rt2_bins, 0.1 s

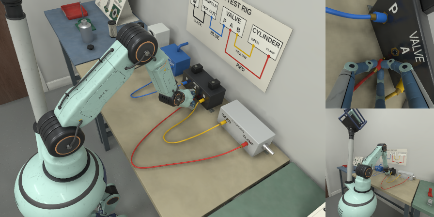R 589 172 17, 68 33 -65, 65 -68 33, 12, tips 0 -15 144, 9 6 143, -13 10 144. Base. Camera 45 -589 924, 31 61 -73, 90 -43 2

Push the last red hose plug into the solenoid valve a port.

0 127 128 129 129 125 128 255 128 129 128 128 128 128 129 127 127 128 128 128
